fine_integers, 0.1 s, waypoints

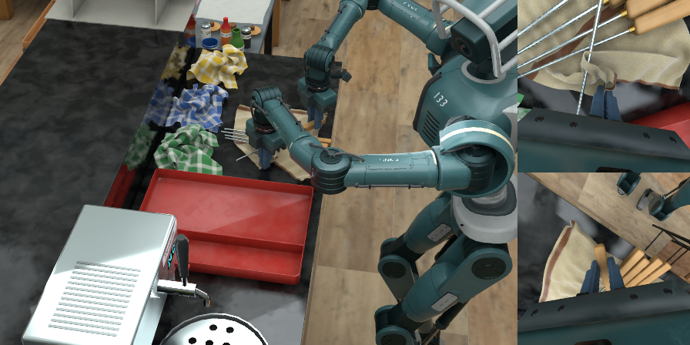R 418 -128 39, 1 1 -100, -70 71 0, 16. L 534 34 14, 1 0 -100, -74 67 -1, 2. Base. Camera 341 1548 1359, 10 -73 -67, -99 -15 1
41846,-12791,3926,-11886,28988,65,1605,53440,3370,1351,-12725,28571,-12,231,0,0,0

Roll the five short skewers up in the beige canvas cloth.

41731,-12219,4027,-11123,29288,62,1005,53595,3647,1851,-12638,28655,-15,309,47,-18,1
